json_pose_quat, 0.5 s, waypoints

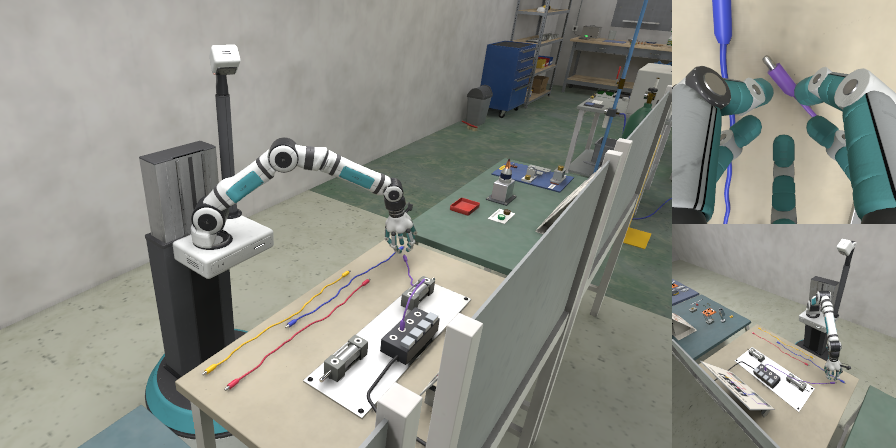R 582 496 70, 13 23 -97, 66 -74 -8, 37, tips 0 -26 147, 25 -8 147, 15 21 146, -16 21 147, -25 -8 147. Base. Camera 1399 -951 1009, -55 69 -46, 77 64 3
{"arm": {"position": [0.582, 0.496, 0.070], "rotation": [0.083, -0.928, -0.347, -0.103], "gripper": 0.037, "thumb": [0.000, -0.026, 0.147], "index": [0.025, -0.008, 0.147], "middle": [0.015, 0.021, 0.146], "ring": [-0.016, 0.021, 0.147], "little": [-0.025, -0.008, 0.147]}, "base": [0.000, 0.000, 0.000]}

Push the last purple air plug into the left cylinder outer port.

{"arm": {"position": [0.593, 0.510, 0.022], "rotation": [0.033, -0.935, -0.353, 0.013], "thumb": [0.000, -0.027, 0.147], "middle": [0.016, 0.022, 0.146], "ring": [-0.016, 0.022, 0.147], "little": [-0.025, -0.009, 0.146]}}
